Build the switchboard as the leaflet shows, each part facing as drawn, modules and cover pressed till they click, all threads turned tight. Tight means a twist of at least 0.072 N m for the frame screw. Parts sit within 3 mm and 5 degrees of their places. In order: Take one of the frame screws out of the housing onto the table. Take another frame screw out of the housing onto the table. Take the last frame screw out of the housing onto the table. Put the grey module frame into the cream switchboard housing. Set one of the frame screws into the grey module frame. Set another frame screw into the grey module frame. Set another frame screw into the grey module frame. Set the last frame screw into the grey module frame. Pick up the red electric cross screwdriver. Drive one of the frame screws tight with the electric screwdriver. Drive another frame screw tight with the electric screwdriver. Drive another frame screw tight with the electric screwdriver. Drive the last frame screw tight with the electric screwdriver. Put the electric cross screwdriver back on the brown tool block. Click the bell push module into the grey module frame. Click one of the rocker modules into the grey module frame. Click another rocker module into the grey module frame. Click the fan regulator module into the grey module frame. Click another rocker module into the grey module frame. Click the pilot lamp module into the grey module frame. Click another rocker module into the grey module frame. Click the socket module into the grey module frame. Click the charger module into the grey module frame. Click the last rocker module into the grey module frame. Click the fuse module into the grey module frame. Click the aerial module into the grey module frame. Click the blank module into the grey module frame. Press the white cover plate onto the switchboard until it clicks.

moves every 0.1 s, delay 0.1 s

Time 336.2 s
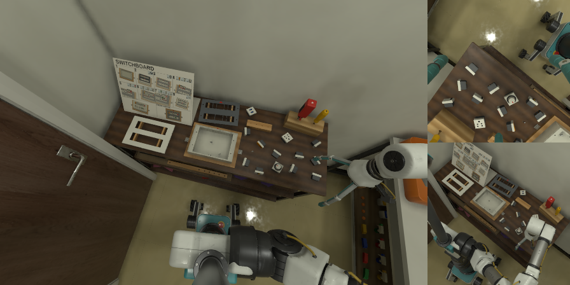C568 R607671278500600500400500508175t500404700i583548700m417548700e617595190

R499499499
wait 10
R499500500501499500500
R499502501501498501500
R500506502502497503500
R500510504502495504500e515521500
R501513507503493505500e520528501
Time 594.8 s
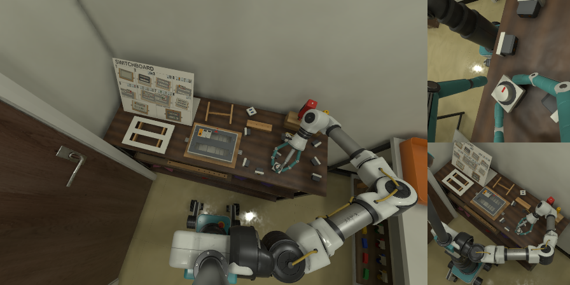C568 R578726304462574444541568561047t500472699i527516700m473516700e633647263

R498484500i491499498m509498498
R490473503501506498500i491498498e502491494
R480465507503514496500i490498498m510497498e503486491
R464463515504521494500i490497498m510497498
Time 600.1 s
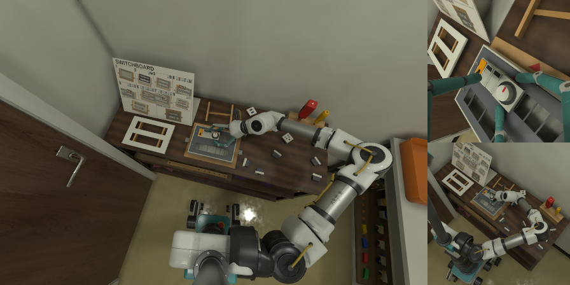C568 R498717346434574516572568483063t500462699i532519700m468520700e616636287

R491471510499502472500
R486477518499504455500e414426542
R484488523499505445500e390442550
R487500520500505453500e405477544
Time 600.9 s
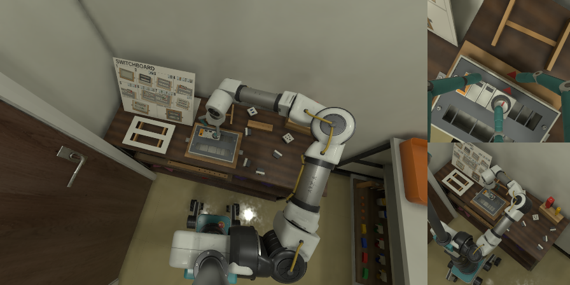C568 R498713354494598517597510478063t500462699i533519700m467519700e579614305

R500514499
R499508501m497504502
R499500501m496505504
R499490501501500500500m495506504
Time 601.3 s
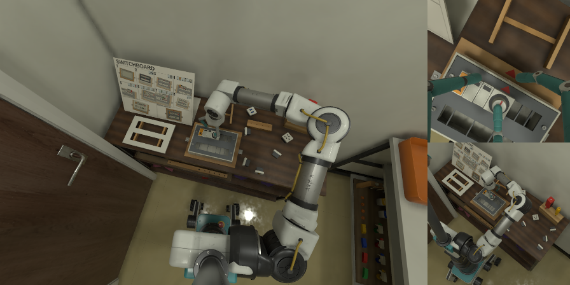C568 R497715355495599517597509477060t500462699i533519700m470515696e577616307

R499480500m496506504
R499478499m496506502
R499483498m500499500
Rm502498499
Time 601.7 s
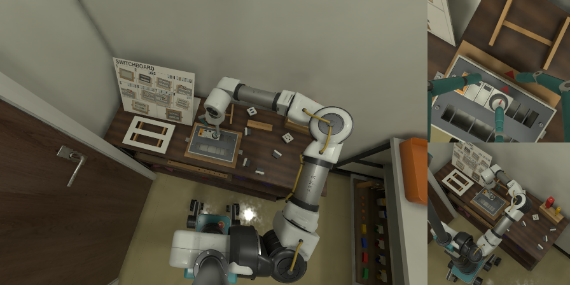C568 R497710354495598517597509477065t500462699i533519700m465522701e578613305

Rm502497499
hold
hold
R503492498500504501500
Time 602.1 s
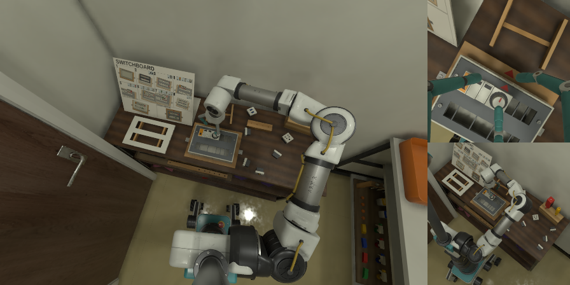C568 R498709354495598517597509477063t500462699i533519700m467519700e578613305

R511487498499510502500
R526486496498525504500
R540490493497540506500e531491481
R556497491496552508500e540492475
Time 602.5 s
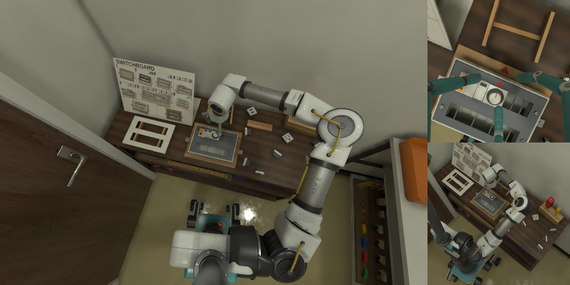C568 R503705354495598517591511461063t500462699i533519700m467519700e582611303

R566500490495558509500e547494469
R573503488495560509500
R575505488495559508500e555513466
R576506488495557507500e558523464
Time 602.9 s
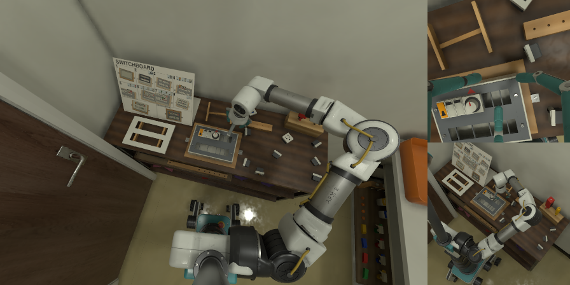C568 R522705351495599515554516417063t500462699i533519700m467519700e597608292

R577506488495555507500e556530463
R577507488495554506500e553531460
R576507488496553506500e548534459
R576508488496553505500
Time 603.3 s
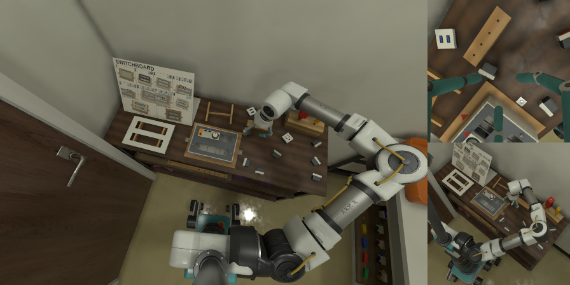C568 R551708347495599513482511402063t500462699i533519700m467519700e616616279

R576508488496552505500e537532458
R576508488496552504500e532531459
R576508488496553504500e527527460
R576509488496553504500
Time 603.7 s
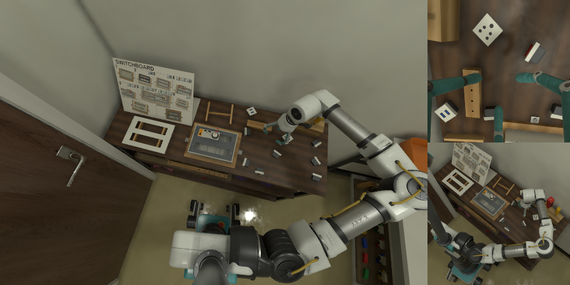C568 R574711344495599511434505425063t500462699i533519700m467519700e629627265

R576509488496554504500e520525463
R576510488496554504500
R576510488496556504500
R576510488496558503500
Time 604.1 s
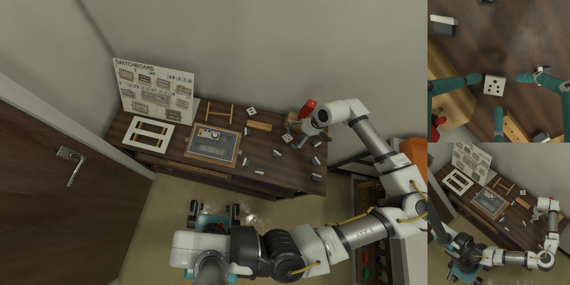C568 R603715340496600508401497486063t500462699i533519700m467519700e637635252

R574511488496560503500
R570513489496562503500
R564514490496561502500
R550515492497551501500
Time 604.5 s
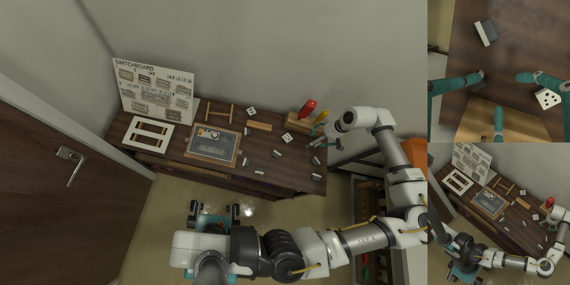C568 R628719336496600506416494554063t500462699i533519700m467519700e639641243

R534514494498538501500
R518510497499522500500
R507504498
hold
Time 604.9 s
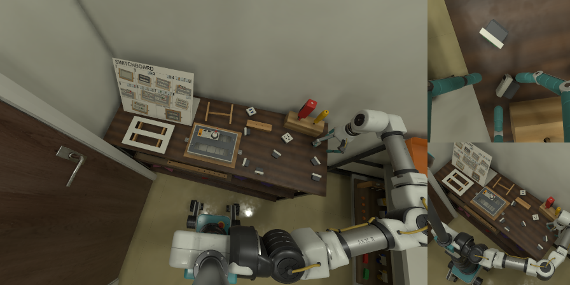C568 R640724335497600504446495584063t500462699i533519700m467519700e640643242

hold
hold
R499498499500500500500
R499500499
R499506499
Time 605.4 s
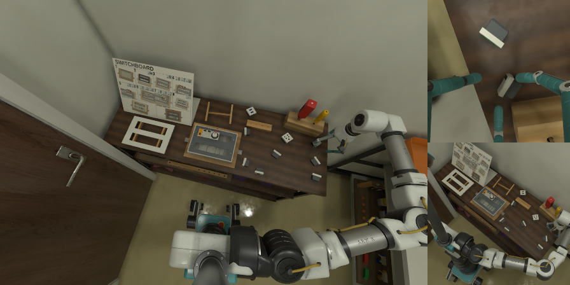C568 R640724335497600504447495585063t500462699i533519700m467519700e640643242

R498514499t500503500i498498500m503499500
R499519499i495497499m505497499
R499520499t500509498i488493497m512493497
R499516499t500501500i499500500m501500500
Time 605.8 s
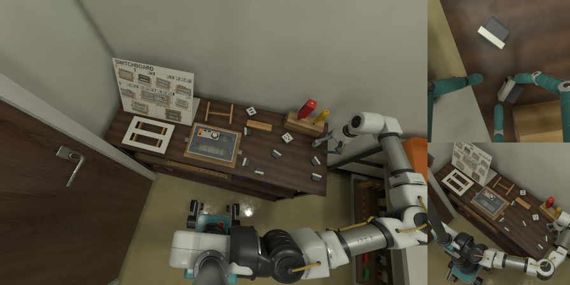C568 R640729335497600504447495585056t500465699i529517699m471517699e640644242

R498510499i504502501m497502501
R499507498m496504501
hold
Rm499500500
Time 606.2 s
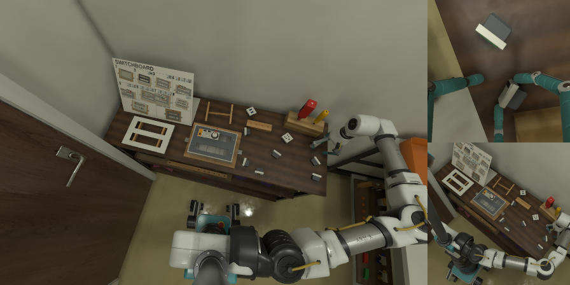C568 R640733335497600504447495585057t500466699i530517699m470518699e640645243

hold
Rt500505500i496498500m504498500
hold
Rt500505500i496498500m504498500
Rt500503500i496498500m504498500
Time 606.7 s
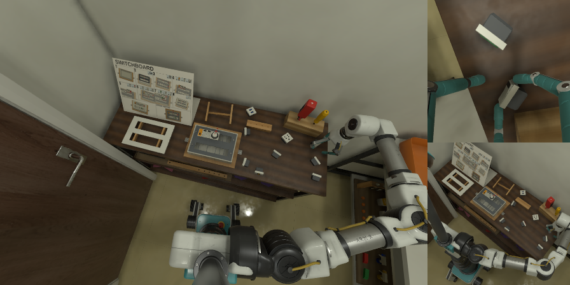C568 R640733335497600504447495585051t500470699i528516700m472516699e640645243

Rt500503499i496498499m504498499
Rt500507498i489494497m511494497
Rt500512496i482490494m518490494
Rt500513497i479489494m521490494
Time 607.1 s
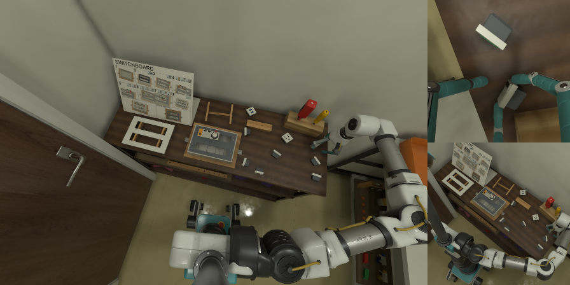C568 R640733335497600504447495585044t500475698i527514699m473514699e640645243

Rt500507498i480493495m520493495
Rt500488504i498506502m503505502
Rt500486504m503506502
Ri497507501m504507501
